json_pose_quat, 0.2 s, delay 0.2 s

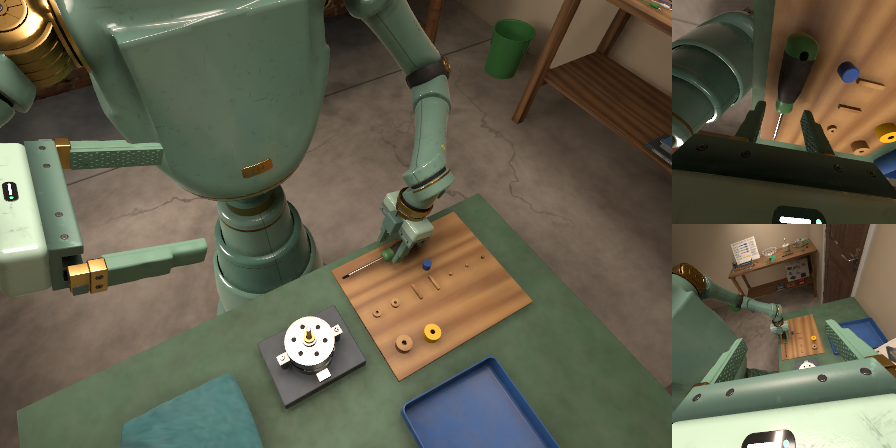R 415 -146 535, -3 91 -41, 100 2 -3, 110. L 320 209 51, -1 -25 -97, 100 -1 -1, 50. Base. Camera 683 -125 820, -50 27 -82, 48 88 0
{"right": {"position": [0.415, -0.146, 0.535], "rotation": [0.398, -0.592, -0.594, -0.372], "gripper": 0.110}, "left": {"position": [0.320, 0.209, 0.051], "rotation": [0.086, 0.704, 0.699, -0.093], "gripper": 0.050}, "base": [0.000, 0.000, 0.000]}

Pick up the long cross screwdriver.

{"left": {"position": [0.319, 0.209, 0.027], "rotation": [0.087, 0.702, 0.700, -0.092]}}
